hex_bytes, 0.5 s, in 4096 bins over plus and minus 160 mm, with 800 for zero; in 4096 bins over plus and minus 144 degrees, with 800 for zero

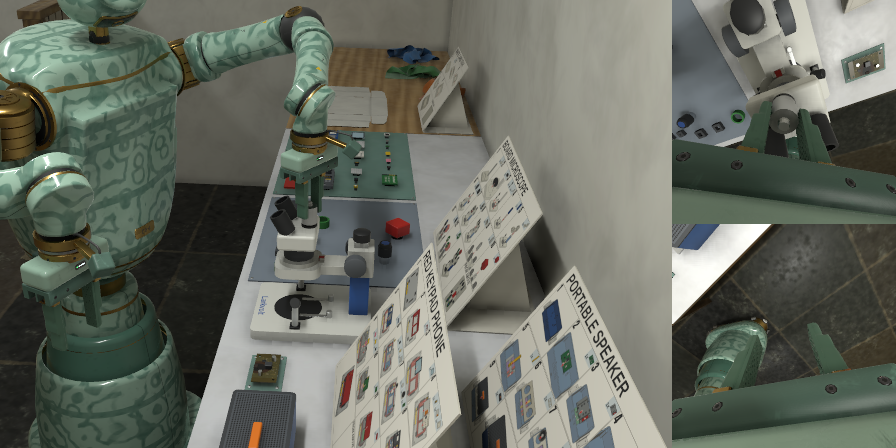R -337 589 844, 0 100 0, -45 0 -89, 53. L -32 590 1253, 1 100 -1, -61 0 -79, 29. Base. Camera 826, 1 44 90, 100 -3 0

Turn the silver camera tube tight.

80080080080080080083B7FD8008027FA801B65CD2800800800
